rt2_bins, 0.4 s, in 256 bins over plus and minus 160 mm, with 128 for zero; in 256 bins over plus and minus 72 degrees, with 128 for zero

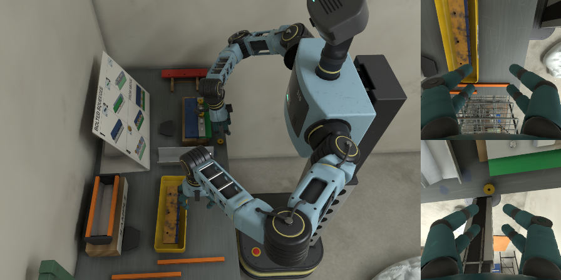R 316 -134 101, -25 2 -97, -10 -100 1, 35, tips 19 -26 131, 19 26 131, -19 26 131, -19 -26 131. L 424 217 175, 0 0 -100, -100 -1 0, 54, tips 19 35 131, 19 -35 131, -19 -35 130, -19 34 131. Base. Camera 412 704 1125, -3 -61 -80, -100 4 1

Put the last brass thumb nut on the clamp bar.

0 127 129 128 128 128 130 173 128 128 128 128 128 128 128 128 128 128 128 128 128 128 128 128 128 128 131 128 128 128 128 128 128 128 128 128 128 128 128 128 128 128
